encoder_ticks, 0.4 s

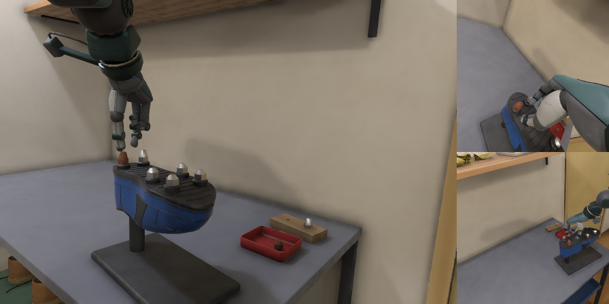R joints -52 -2 106 38 11, 351 404 238, -8 9 -99, 73 68 1, 15, tips 15 26 125, 15 68 125, 6 44 73. Torso joints 468. Base. Camera 209 -186 328, 51 84 -17, 86 -51 4
1459,2023,3255,2483,2176,15,15,26,125,15,68,125,6,44,73,468,0,0,2048

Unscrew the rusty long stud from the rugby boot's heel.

1433,2042,3237,2488,2150,15,15,26,125,15,67,125,7,44,73,468,0,0,2048
